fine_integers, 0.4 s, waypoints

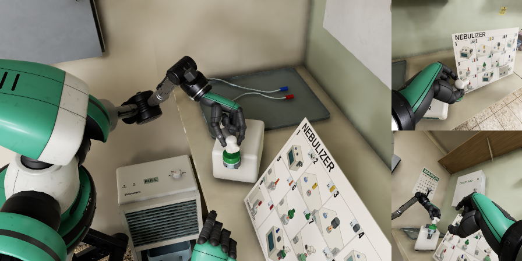R 442 -128 223, 7 96 -26, 31 22 92, 29, tips 15 17 124, 15 77 125, 6 44 74, -10 40 66, -21 39 60. L 488 164 191, 9 -63 -77, -99 -14 0, 10, tips 18 -30 124, 18 -66 125, 6 -45 63, -11 -43 56, -22 -42 51. Base. Camera 487 -606 867, -9 77 -64, 100 6 -7
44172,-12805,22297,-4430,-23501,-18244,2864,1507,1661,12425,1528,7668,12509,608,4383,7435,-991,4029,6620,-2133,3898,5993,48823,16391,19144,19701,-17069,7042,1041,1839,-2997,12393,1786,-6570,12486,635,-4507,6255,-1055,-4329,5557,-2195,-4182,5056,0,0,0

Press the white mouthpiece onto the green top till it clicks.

44354,-12756,22286,-4441,-23498,-18230,2856,1520,1650,12425,1526,7626,12524,606,4384,7486,-996,4099,6594,-2098,3874,6032,48900,16198,19406,19763,-17000,6812,0,1899,-2972,12403,1808,-6568,12485,634,-4514,6255,-1075,-4335,5529,-2148,-4183,5066,7,-3,-3
